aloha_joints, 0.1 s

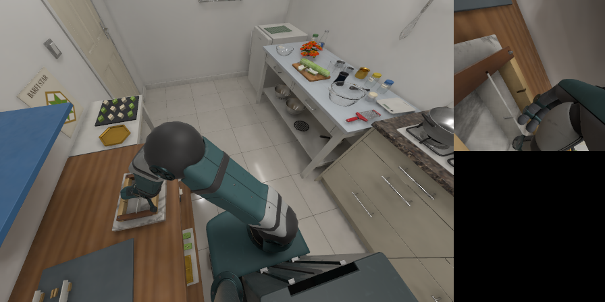R joints -59 37 116 -22 -35, 365 493 61, 43 6 -90, 7 99 10, 15, tips 15 32 125, 24 62 126, 7 62 125. Torso joints 652. Base. Camera 11 155 753, 56 -15 -81, -25 -97 0
[-1.028, 0.646, 2.027, -0.385, -0.604, 0.16, 0.015, 0.032, 0.125, 0.024, 0.062, 0.126, 0.007, 0.062, 0.125, 0.652, 0.000, 0.000, 0.000]

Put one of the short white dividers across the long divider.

[-1.029, 0.592, 2.034, -0.336, -0.604, 0.16, 0.015, 0.031, 0.125, 0.024, 0.062, 0.126, 0.007, 0.062, 0.125, 0.651, 0.000, 0.000, 0.000]
